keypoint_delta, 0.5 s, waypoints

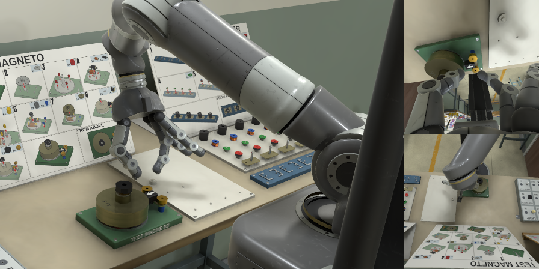R -47 678 1335, 26 91 -32, 86 -7 51, 28, tips 0 -27 176, 30 123 159, 0 24 177, -30 122 159. Camera 778, 5 40 91, 99 -11 0

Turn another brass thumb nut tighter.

R499518507507497493511496504t500499501i500503497m500502500r500503497
